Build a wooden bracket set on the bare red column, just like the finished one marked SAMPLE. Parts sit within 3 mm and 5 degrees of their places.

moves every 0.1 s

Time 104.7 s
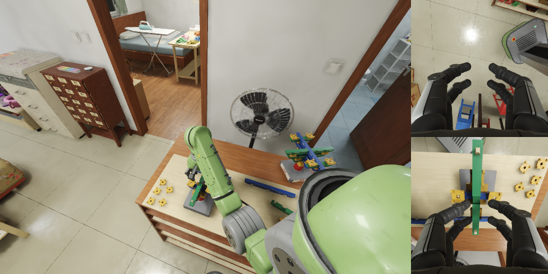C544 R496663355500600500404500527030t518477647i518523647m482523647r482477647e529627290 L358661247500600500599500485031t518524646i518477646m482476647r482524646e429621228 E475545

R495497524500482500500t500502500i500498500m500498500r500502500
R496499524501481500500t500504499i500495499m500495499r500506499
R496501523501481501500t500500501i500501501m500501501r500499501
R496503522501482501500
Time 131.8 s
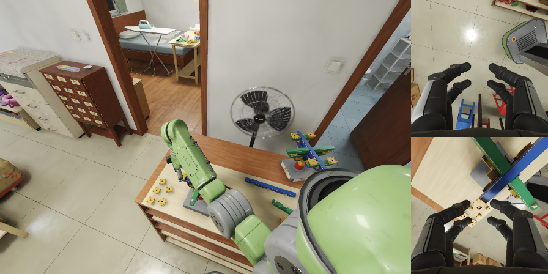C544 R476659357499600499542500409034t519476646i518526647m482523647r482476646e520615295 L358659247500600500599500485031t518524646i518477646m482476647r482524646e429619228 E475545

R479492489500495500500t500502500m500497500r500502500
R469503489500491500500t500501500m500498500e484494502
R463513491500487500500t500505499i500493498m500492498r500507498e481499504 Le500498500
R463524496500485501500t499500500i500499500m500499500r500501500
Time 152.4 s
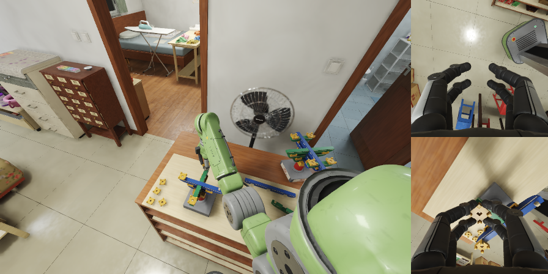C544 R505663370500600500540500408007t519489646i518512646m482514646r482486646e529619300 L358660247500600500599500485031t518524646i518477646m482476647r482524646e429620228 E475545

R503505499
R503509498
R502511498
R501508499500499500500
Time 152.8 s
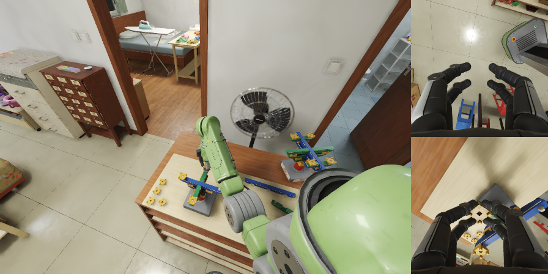C544 R505667370499600501542501409007t519489646i518511646m482514646r482486646e530621299 L358660247500600500599500485031t518524646i518477646m482476647r482524646e429620228 E475545

R501505500
hold
hold
hold
Rt500502499i500498499m500497499r500503499
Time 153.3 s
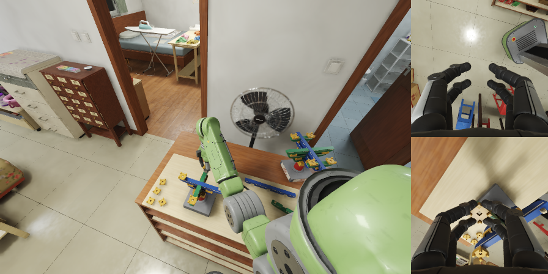C544 R505667370499600500542501409007t519489646i518512646m482514646r482486646e530622299 L358660247500600500599500485031t518524646i518477646m482476647r482524646e429621228 E475545

Rt500499500i500499500m500499500r500501500
Ri500501500m500501500r500499500
Rt500498500i500502500m500502500r500498500
Rt500498500i500502500m500503500r500498500
Rt500497500i500503500m500503500r500497500
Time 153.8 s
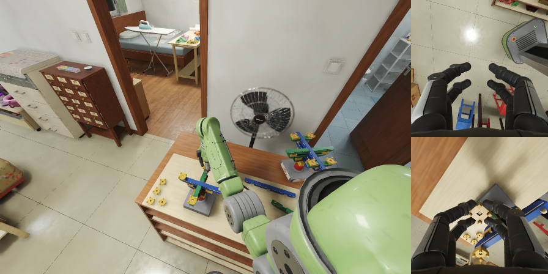C544 R505667370499600500542501409011t519486646i518514646m482516646r482484646e530622299 L358660247500600500599500485031t518524646i518477646m482476647r482524646e429620228 E475545

Rt500493500i500508500m500507500r500494500
Ri500507500m500505500
Ri500505500m500503500r500497500
hold
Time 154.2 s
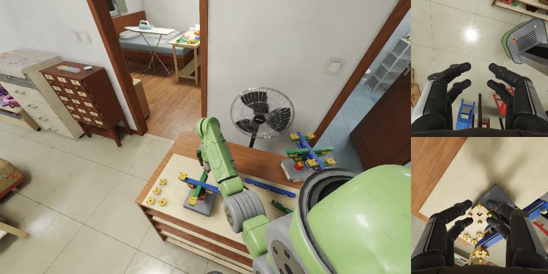C544 R505667370499600500542501409024t519480646i518520646m482521646r482479646e530622299 L358660247500600500599500485031t518524646i518477646m482476647r482524646e429620228 E475545

R501496499t500496500i500503500m500502500r500497500
R501489499i500503500
R501483499
R502481498
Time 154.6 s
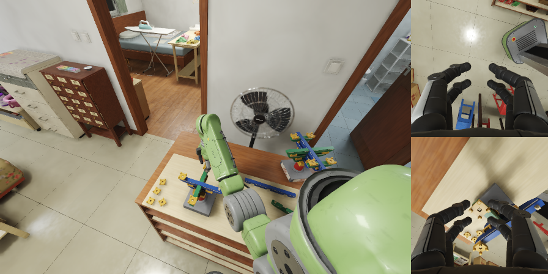C544 R505662370499600501542501409031t519476646i518523647m482523646r482476646e530620299 L358660247500600500599500485031t518524646i518477646m482476647r482524646e429620228 E475545

R509482494500497500500
R520487488500492500500
R528494485500488500500i500499500r500501500
R531502483499484500500t500504499i500494499m500495499r500506499
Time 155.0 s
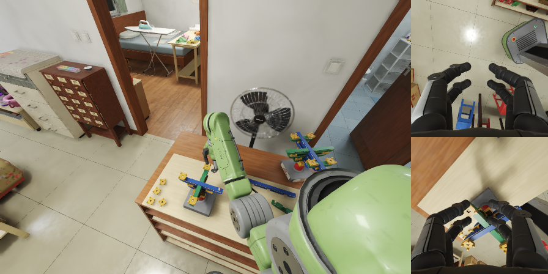C544 R514658365499600501554501416031t519476646i518523647m482523646r482476646e533617294 L358660247500600500599500485031t518524646i518477646m482476647r482524646e429620228 E475545

R531511484499482500500t500502500i500498500m500499500r500502500
R528520487500482500500i500497500m500498500r500502500
R523528490500482499500t500505499i500493498m500494498r500506498
R517533493500482499500t499500500i500499500m500500501r500501500
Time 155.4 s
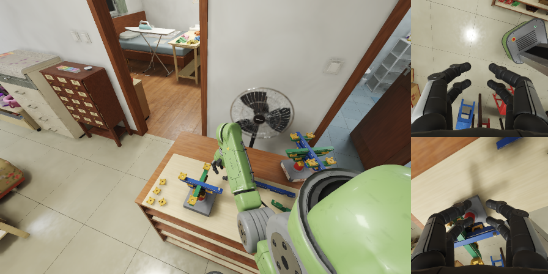C544 R525668360499600500575501434021t519480646i518518646m482519645r482481645e538620287 L358660247500600500599500485031t518524646i518477646m482476647r482524646e429621228 E475545

R512535495500482500500t500504499i500495499m500495499r500506499
R508536496500482500500t500499501i500504501m500503501r500497501
R505535496500484500500t500499501m500502501
R502533495500486500500r500496501
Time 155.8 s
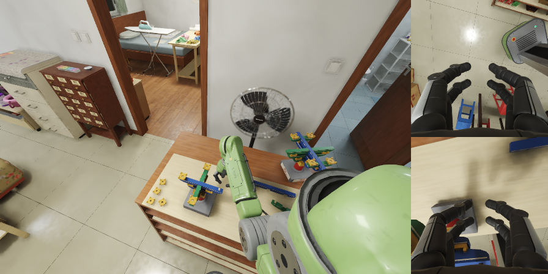C544 R528684359499600499589500455023t519480647i518519646m482520646r482481646e539626283 L358660247500600500599500485031t518524646i518477646m482476647r482524646e429620228 E475545

R501528496501490500500
R501521497
R501512498
hold
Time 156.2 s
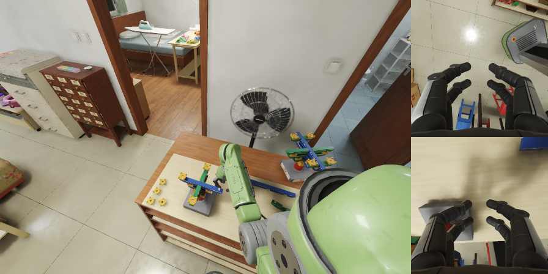C544 R528691358499600500592501461025t518479647i518520646m482521647r482479646e539630282 L358660247500600500599500485031t518524646i518477646m482476647r482524646e429621228 E475545

hold
hold
B500500497
B500500486
B500500472
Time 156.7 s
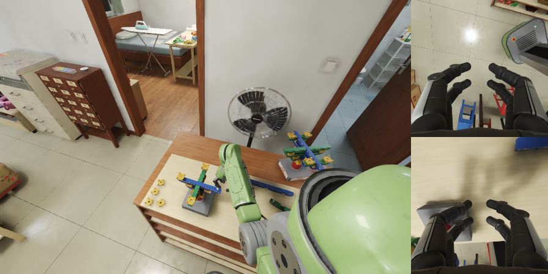C544 R528691358499600500592501460025t518479647i518520646m482521647r482479646e539630282 L358660247500600500599500485031t518524646i518477646m482476647r482524646e429621228 E475545

B500499457
B500499445
B500499436
B501499430
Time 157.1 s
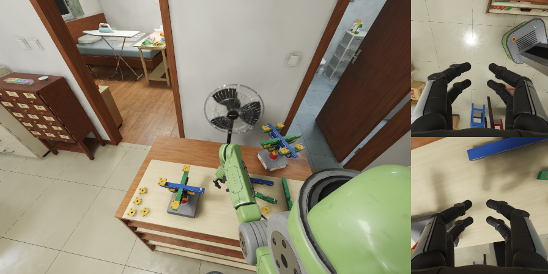C544 R528691358499600500592501460025t518479647i518520646m482521647r482479646e539630282 L358660247500600500599500485031t518524646i518477646m482476647r482524646e429620228 E475545

R501500499 B501498427
B500499428
B500499432
B500499439
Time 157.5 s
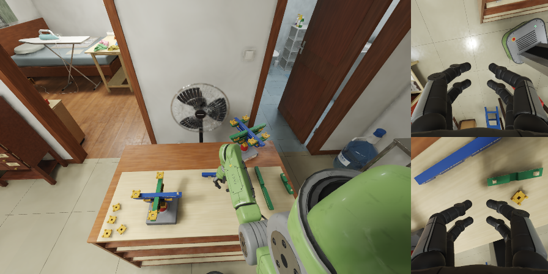C544 R528692358499600500592501460025t518479647i518520646m482521647r482479646e538630282 L358660247500600500599500485031t518524646i518477646m482476647r482524646e429620226 E475545

B500499449
B500499462
B500500476
hold
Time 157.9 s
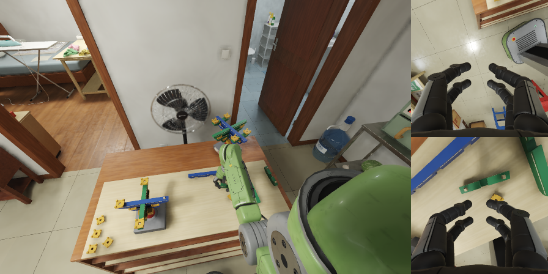C544 R527692358499600500592501460025t518479647i518520646m482521647r482479646e539630281 L358660247500600500599500485031t518524646i518477646m482476647r482524646e429620228 E475545

hold
R501499498 B500500500
R505502496500498500500
R511505494500495500500
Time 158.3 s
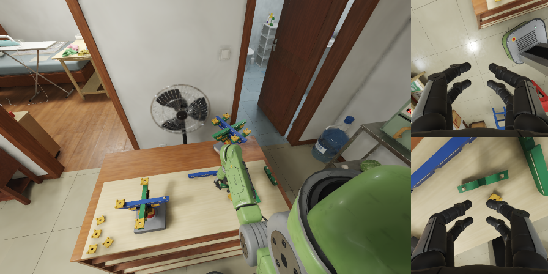C544 R529692357499600500593501462025t518479647i518520646m482521647r482479646e540630281 L358660247500600500599500485031t518524646i518477646m482476647r482524646e430621228 E475545

R514506492500490500500
R515507491500485500500
R515509492500482500500
R514510493500483500500
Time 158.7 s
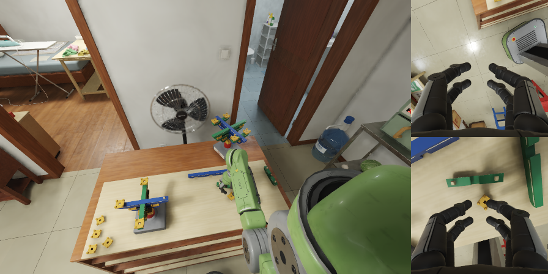C544 R535696354499600500599501484025t518479647i518520646m482521647r482479646e541630277 L358660247500600500599500485031t518524646i518477646m482476647r482524646e429621228 E475545

R511511494500490499500
R508510496
R504506498
hold
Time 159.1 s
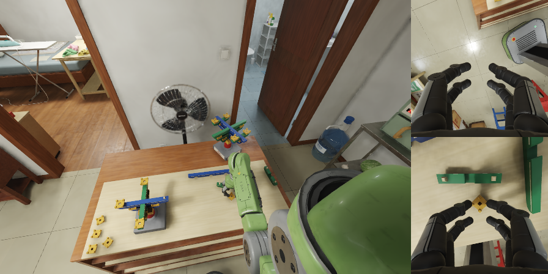C544 R538699353500600499599500489025t518479647i518520646m482521647r482479646e541631276 L358660247500600500599500485031t518524646i518477646m482476647r482524646e429621228 E475545

hold
hold
R501507499
R502515499501499501500
R502519499
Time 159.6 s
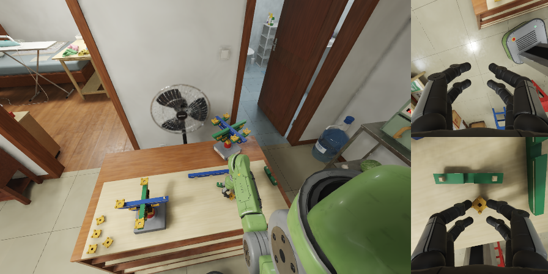C544 R538703352500600500599500490025t518479647i518520646m482521647r482479646e541632276 L358660247500600500599500485031t518524646i518477646m482476647r482524646e429621228 E475545

R501520500
R501517500
R501511499
R501505499
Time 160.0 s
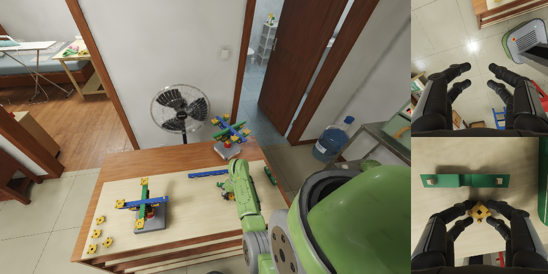C544 R538709353499600500600501490025t518479647i518520646m482521647r482479646e541635276 L358660247500600500599500485031t518524646i518477646m482476647r482524646e429620228 E475545

hold
hold
Rt500503500i500498500m500497500r500502500
Rt500505500i500496500m500495500r500504500
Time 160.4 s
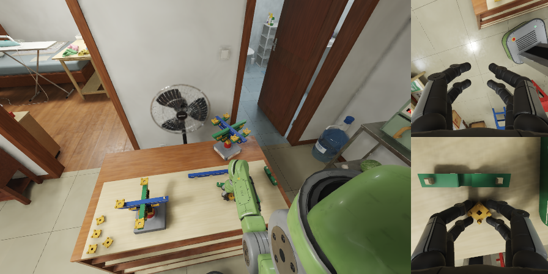C544 R538710353499600500600501490023t518481647i518520646m482520647r482480646e541635276 L358660247500600500599500485031t518524646i518477646m482476647r482524646e429621228 E475545

Rt500505500m500495500
Rt500505500i500496500m500494500r500504500
Rt500505500i500496500m500494500r500504500
Rt500505500i500496500m500494500r500504500
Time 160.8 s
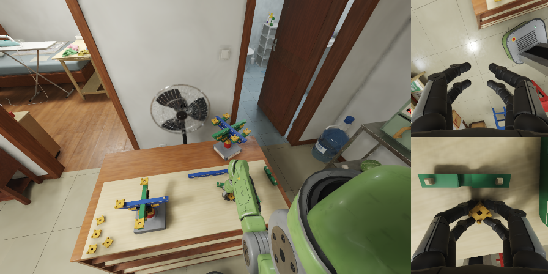C544 R538710353499600500600501490013t518486647i518515646m482514647r482485646e541635276 L358660247500600500599500485031t518524646i518477646m482476647r482524646e429621228 E475545

Rt500500499i500496500m500499499r500504500
Rt500501499i500499500m500498499r500501500
Rt500505498i500495498m500493497r500505498
Rt500509497i500491496m500487495r500509496
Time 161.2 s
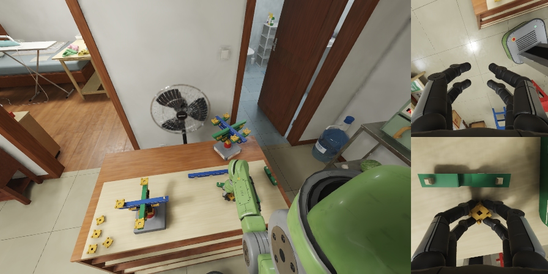C544 R538710353499600500600501490010t519488646i518514646m482513647r482486646e541635276 L358660247500600500599500485031t518524646i518477646m482476647r482524646e429621228 E475545

hold
Rm500490496r500509497
Rm500491497
hold
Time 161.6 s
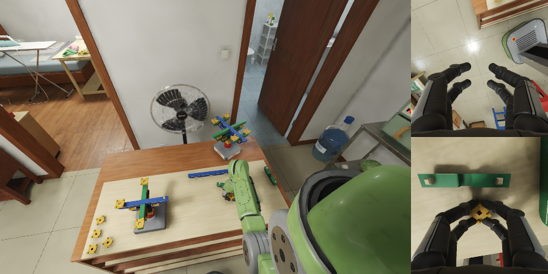C544 R538710353499600500600501490008t519489646i518513646m482511646r482487646e541635276 L358660247500600500599500485031t518524646i518477646m482476647r482524646e429621228 E475545

hold
R500492499
R500484499
R499480500
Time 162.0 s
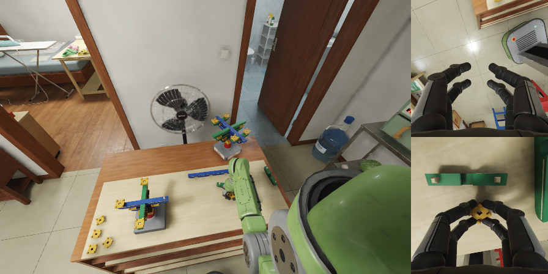C544 R538706352499600501600501490008t519489646i518513646m482511646r482487646e541634276 L358660247500600500599500485031t518524646i518477646m482476647r482524646e429621228 E475545

R494479501
R482479501500502500500
R470477502500505500500
R462471502499507500500
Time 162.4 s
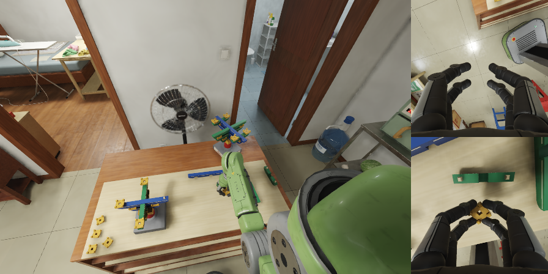C544 R528696353500600501599500485008t519489646i518513646m482511646r482487646e540632276 L358660247500600500599500485031t518524646i518477646m482476647r482524646e429621228 E475545

R458466500499508500500
R458463496500508500500
R459462492500508500500
R459462488499508501500
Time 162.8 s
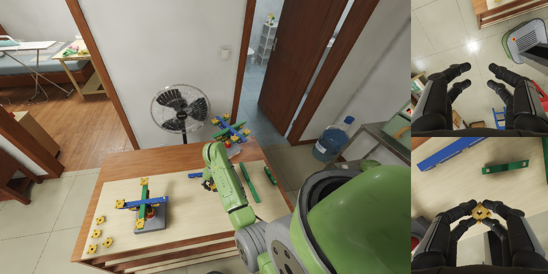C544 R512682352501600501597500475008t519489646i518513646m482511646r482487646e537627279 L358660247500600500599500485031t518524646i518477646m482476647r482524646e429621228 E475545

R459465485499508501500
R457469483499508501500
R455473481499509500500
R453477480499509500500
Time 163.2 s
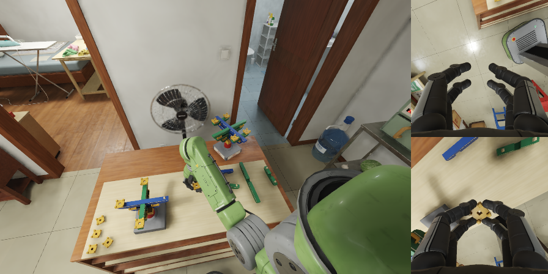C544 R490667344501600501592500461008t519489646i518513646m482511646r482487646e532623281 L358660247500600500599500485031t518524646i518477646m482476647r482524646e429621228 E475545

R452480479499508501500
R451484479500508501500
R452489479500508501500
R458494481499506501500
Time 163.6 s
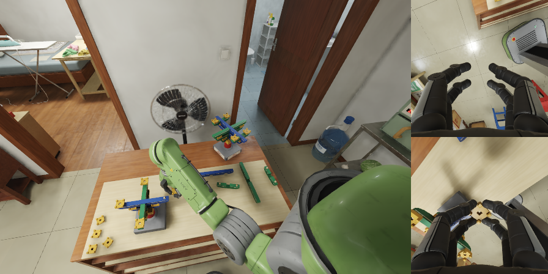C544 R469662335500600500587500451008t519489646i518513646m482511646r482487646e523620283 L358660247500600500599500485031t518524646i518477646m482476647r482524646e429621228 E475545

R465497484499505501500
R476501489
R486503493
R494503497
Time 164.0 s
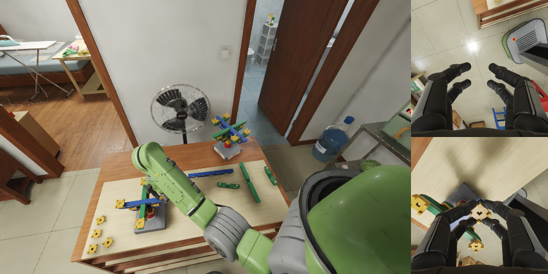C544 R459662331500600500585500448008t519489646i518513646m482511646r482487646e517620284 L358660247500600500599500485031t518524646i518477646m482476647r482524646e430621228 E475545

hold
hold
Rt499506498i501491497m501491497r501509497
Ri501491497m501491497r501509496
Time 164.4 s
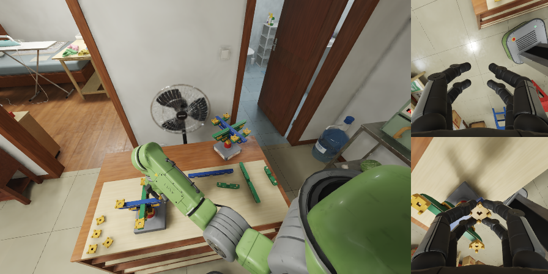C544 R459662331500600500585500448008t519489646i518513646m482511647r482487646e517621284 L358660247500600500599500485031t518524646i518477646m482476647r482524646e429621228 E475545

hold
R502500500
R502502500500500501500i501491497m501491497r501508497
R502506500i501491497m501491497r501508497
